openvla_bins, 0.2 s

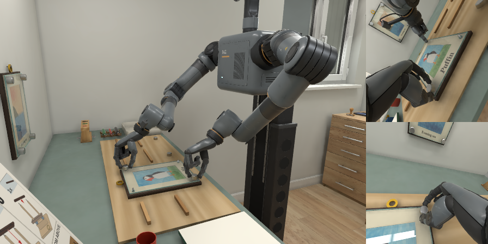R -224 166 933, 2 100 -6, -99 3 16, 11, tips 17 26 123, 25 64 125, 6 45 64, -14 43 56. L 40 185 850, -7 100 -5, 100 8 3, 11, tips 16 -27 123, 25 -64 125, 6 -45 64, -14 -43 56. Base. Camera 425, 0 -97 -23

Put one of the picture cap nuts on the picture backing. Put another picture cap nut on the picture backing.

127 128 127 161 54 122 40 128 126 128 128 130 128 128 128 128 128 128 128 129 129 128 163 56 111 42 128 131 128 128 127 128 128 128 128 128 128 128 128 128 128
